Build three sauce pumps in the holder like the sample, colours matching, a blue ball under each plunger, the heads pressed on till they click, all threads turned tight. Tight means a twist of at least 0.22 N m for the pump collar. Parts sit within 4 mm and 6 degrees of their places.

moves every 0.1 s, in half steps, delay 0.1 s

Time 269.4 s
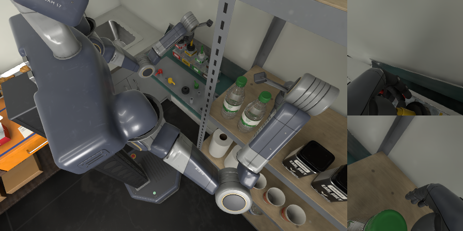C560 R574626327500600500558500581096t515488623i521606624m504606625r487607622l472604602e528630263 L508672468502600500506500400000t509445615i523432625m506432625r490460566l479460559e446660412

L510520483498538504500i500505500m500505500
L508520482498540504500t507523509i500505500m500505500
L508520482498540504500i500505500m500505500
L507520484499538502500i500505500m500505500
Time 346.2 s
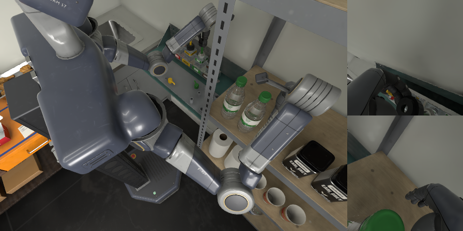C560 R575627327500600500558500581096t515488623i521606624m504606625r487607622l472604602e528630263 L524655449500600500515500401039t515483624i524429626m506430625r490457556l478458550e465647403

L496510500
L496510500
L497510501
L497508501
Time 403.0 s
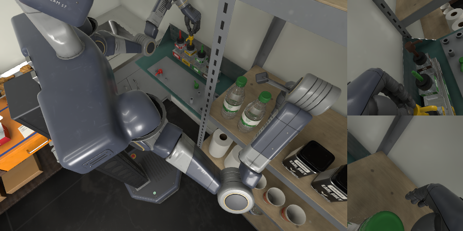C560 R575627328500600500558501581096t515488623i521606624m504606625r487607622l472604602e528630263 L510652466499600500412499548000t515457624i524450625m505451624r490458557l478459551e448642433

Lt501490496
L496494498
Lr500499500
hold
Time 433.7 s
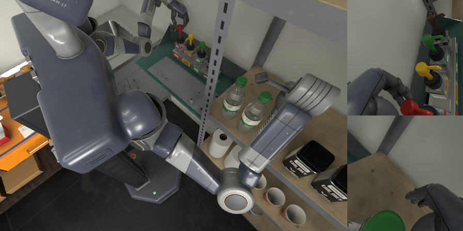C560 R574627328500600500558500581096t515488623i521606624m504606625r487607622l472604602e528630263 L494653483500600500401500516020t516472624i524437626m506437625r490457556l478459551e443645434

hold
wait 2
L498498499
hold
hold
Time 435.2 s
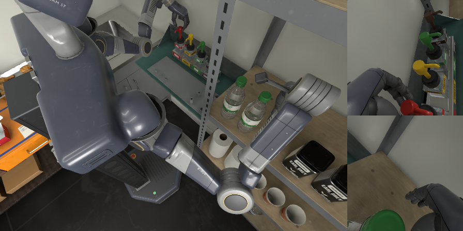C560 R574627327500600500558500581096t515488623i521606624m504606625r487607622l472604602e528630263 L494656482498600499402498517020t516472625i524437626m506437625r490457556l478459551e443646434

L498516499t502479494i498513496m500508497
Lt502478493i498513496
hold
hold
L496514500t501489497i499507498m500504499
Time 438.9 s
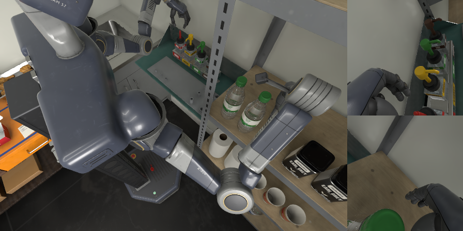C560 R575627327500600500558500581096t515488623i521606624m504606625r487607622l472604602e528630262 L493650479500600500402500519043t515482624i523424626m506424625r490460566l478461559e443646433

R495504482 L473498429500512500500e461536489
R495504478 L475498414500514500500e429540503
R493502477 L482506404498516499500e431536497
R490502478 L491512399497518501500e451532487
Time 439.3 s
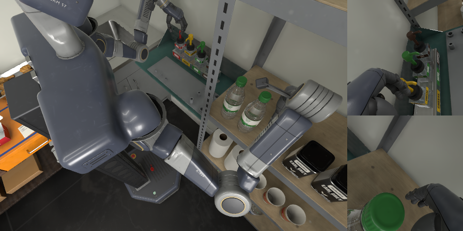C560 R574628323500600500558500581096t515488623i521606624m504606625r487607622l472604602e526632260 L488650463500600501404500529044t515482624i523424626m506423625r490460566l478461559e432655431

R489502475 L501516400497518501500e462528483
R485500476 L508522400498516499500e461524485
R481498474e485498476 L509526401498516499500e460520486
R479498473e480490467 L507528402498518499500e463516490
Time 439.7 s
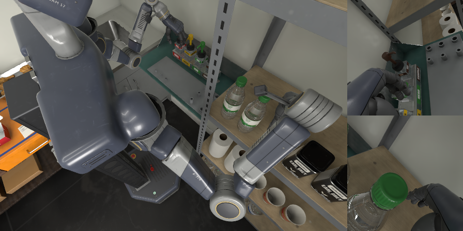C560 R572628318500600500558500581096t515488623i521606624m504606625r487607622l472604602e522633256 L489654441500600501409500541044t515482624i523424626m506423625r490460566l478461559e423661427

R477498472e478494470 L505528401498518499500e467514490
R476498471e479502479 L502528402498516499500e479518478
R476498470e477498474 L502528402497516501500e493522466
R476498470e473492468 L504528403497518501500
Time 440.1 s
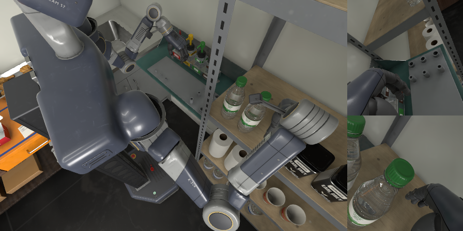C560 R567628312500600500558500582096t515488623i521606624m504606625r487607622l472604602e517632250 L490661419500600500415500552044t515482624i523424626m506423625r490460566l478461559e418665422

R475500467e473496472 L502530404497518501500
R474500466e474504480 L499532405497518501500
R474498466 L496536406497518501500
R473498468 L491540408497516503500
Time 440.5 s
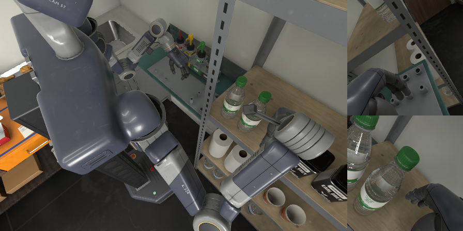C560 R562628304500600500558500581096t515488623i521606624m504606625r487607622l472604602e511633245 L491668397498600499423500564044t515482624i523424626m506423625r490460566l478461559e418669413

R473498468 L479546416497514503500
R473498468 L467552423495514502500
R472498465 L456558432494512504500
R472498465 L450562440493510506500
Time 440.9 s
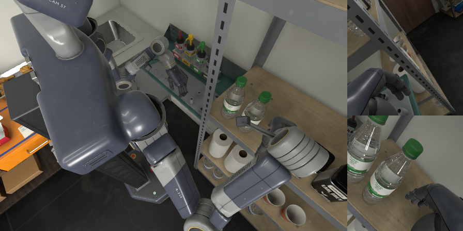C560 R557628297500600500558500581096t515488623i521606624m504606625r487607622l472604602e505635242 L486679379496600496431500572044t515482624i523424626m506423625r490460566l478461559e410675397

R473498468 L448566446492508507500
R475498469 L450570451491506509500
R475500469 L452576456491502509500
R476500470e473504488 L453580459491500511500
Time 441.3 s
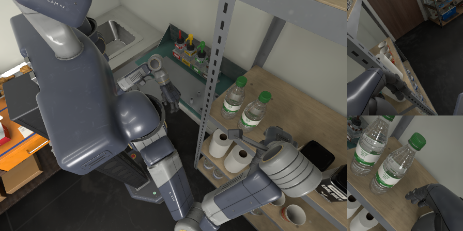C560 R552628289500600500558500581096t515488623i521606624m504606625r487607622l472604602e500637241 L475694367489599490434501575044t515482624i523424626m506423625r490460566l478461559e399673368

R476498470 L457584463490496513500
R476498471 L461588469489492515500
R477498474 L461590474486488516500
R478498477 L461588474484484515500
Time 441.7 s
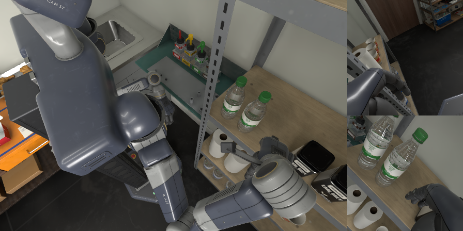C560 R547628282500600500558500581096t515488623i521606624m504606625r487607622l472604602e494638239 L466713359480596481431500572044t515482624i523424626m506423625r490460566l478461559e393667354

R479498478 L455584473485482513500
R482498477 L448582474485480513500
R483498479 L440578473483478512500e483482479
R484498482 L436572471482476511500e483484484
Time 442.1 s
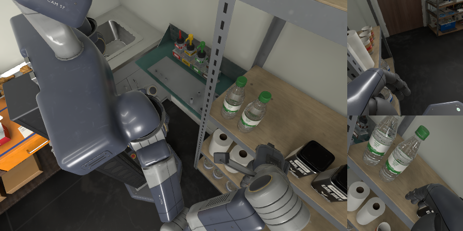C560 R543628277500600500558500581096t515488623i521606624m504606625r487607622l472604602e491639238 L455732352473590466421500562044t515482624i523424626m506423625r490460566l478461559e390663347

R485498484 L433564470483476512500e481484485
R486500487 L433554470484478510500e479486488
R490500489 L438542472486480507500e483486488
R491498491e487496494 L447530476489484506500
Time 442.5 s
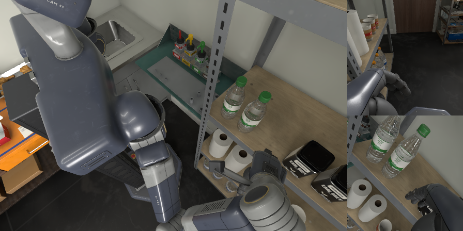C560 R541628274500600500558500581096t515488623i521606624m504606625r487607622l472604602e488640237 L441745345474582450412500547044t515482624i523424626m506423625r490460566l478461559e386660344

R494498495 L463520481494490504500
L474512488497492503500e490494498
R498500499 L486506496
hold
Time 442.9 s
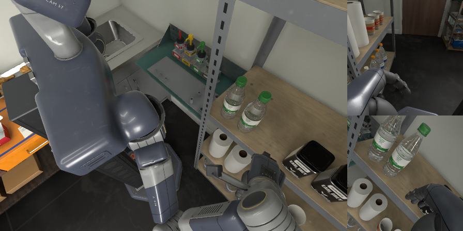C560 R540628272500600500558500581096t515488623i521606624m504606625r487607622l472604602e487639237 L433749341476579444408500539044t515482624i523424626m506423625r490460566l478461559e385658343

hold
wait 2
R497498503
R496496505 L499500502
hold
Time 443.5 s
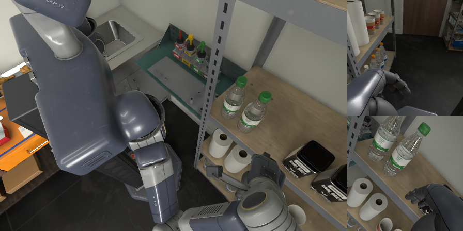C560 R540628272500600500558500581096t515488623i521606624m504606625r487607622l472604602e487639237 L433749341476579444408500539044t515482624i523424626m506423625r490460566l478461559e385658343

L499500502
hold
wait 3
Le487502509
L497502503e476504520
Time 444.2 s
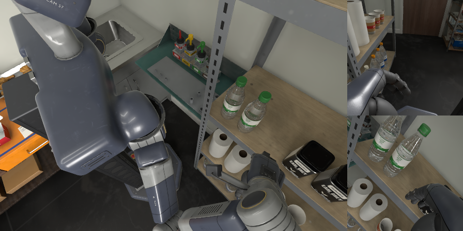C560 R540628272500600500558500581096t515488623i521606624m504606625r487607622l472604602e487639237 L433749341476579444408500539044t515482624i523424626m506423625r490460566l478461559e384658344

Le467504529
L497502503502500501500e462504536
Le460504541
Le462504546
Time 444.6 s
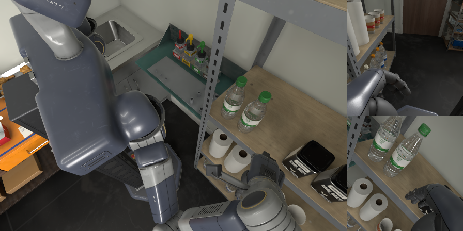C560 R539628273500600500558500581096t515488623i521606624m504606625r487607622l472604602e487639237 L433749341475579444408499540044t515482624i523424626m506423625r490460566l478461559e376659352

Le465502548
L500498500e471502544
L500498500498500499500e479502537
L501498498e486502527
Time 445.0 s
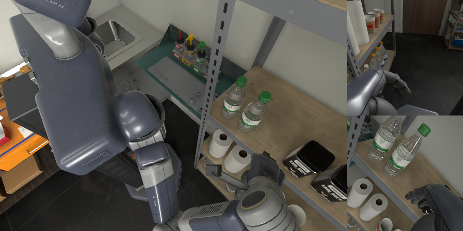C560 R539628273500600500558500581096t515488623i521606624m504606625r487607622l472604602e487639237 L433749341475579444408499540044t515482624i523424626m506423625r490460566l478461559e370660361

Le493500515
hold
L499500502
hold
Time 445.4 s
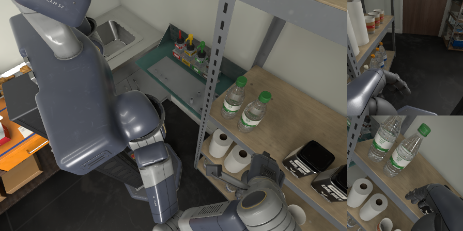C560 R540628272500600500558500581096t515488623i521606624m504606625r487607622l472604602e487639237 L433749341475579444408500540044t515482624i523424626m506423625r490460566l478461559e369660363

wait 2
R497504501 L499504502
R497510501e498510499 L499510502e498512499
R498516504e499518497 L499518502e496520498
R498522504e501524498 L497524501e496526498
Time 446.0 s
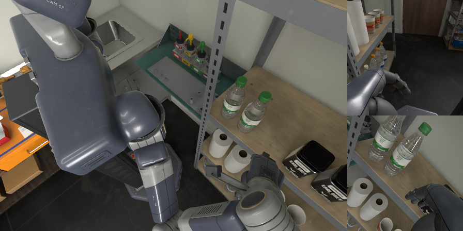C560 R539630272500600500558500581096t515488623i521606624m504606625r487607622l472604602e487642237 L434751341475579444408500540044t515482624i523424626m506423625r490460566l478461559e369663363

R497528501e500530500 L497530501e498530499
R497536501e500538500 L499536502e498536499
R497542501e500542500 L500542500e500542500
R499546502e499546502 L500548500e502544501
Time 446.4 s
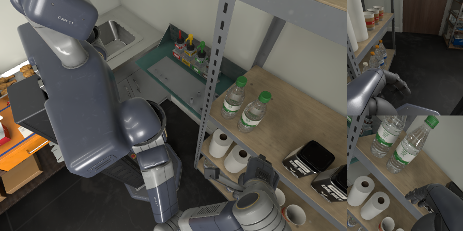C560 R539637272500600500558500581096t515488623i521606624m504606625r487607622l472604602e486650237 L433758341475579444408500540044t515482624i523424626m506423625r490460566l478461559e369671363

R499552502e496550505 L499552502e505546502
R498548504e496548505 L499548502e504544502
R497540503e499542502 L497542501e500540500
R497536501e500538500 L497538501e498538499
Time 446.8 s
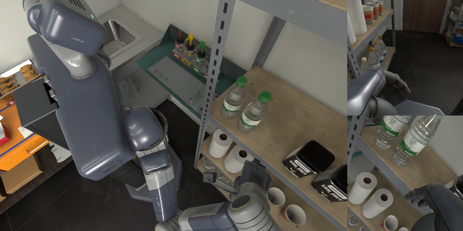C560 R540648273500600500558500581096t515488623i521606624m504606625r487607622l472604602e486660237 L434769341475579444408500540044t515482624i523424626m506423625r490460566l478461559e370680364

R497538501e500540500 L497540501e498538499
R497536501e501538498 L497538501e498538499
R499538502e501538498 L500538500e498540499
R499540502e500542500 L500540500e500542500
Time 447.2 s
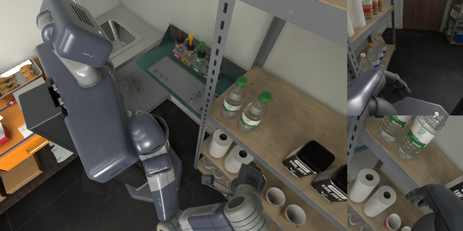C560 R539657272500600500558500581096t515488623i521606624m504606625r487607622l472604602e486669237 L433777341475579444408500540044t515482624i523424626m506423625r490460566l478461559e370689364

R497538501e502542501 L499540502e500540500
R497536503e500538500 L499538502e498538499
R498540504e500540500 L499540502e500540500
R499540502e500540500 L498540499e500540500
